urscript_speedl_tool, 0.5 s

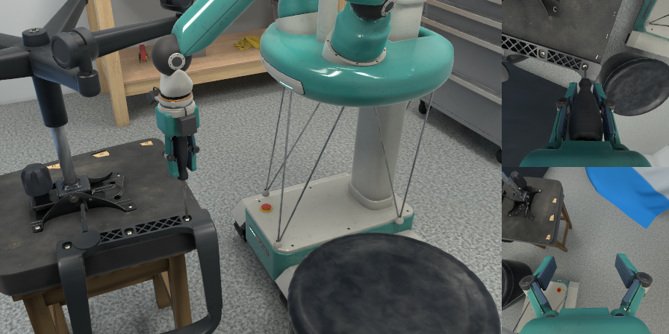R -280 377 1518, -55 75 -36, -56 -1 83, 96. L -146 552 881, 0 100 0, 82 0 57, 29. Camera 1284, -1 53 85, 100 1 0

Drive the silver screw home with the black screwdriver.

speedl(in_tool([0.000, 0.000, 0.000, 0.00, 0.00, 0.00]), a=5) # right
rq_move(0) # right
speedl(in_tool([-0.004, 0.000, 0.000, 0.00, 0.00, 2.10]), a=5) # left
rq_move(255) # left
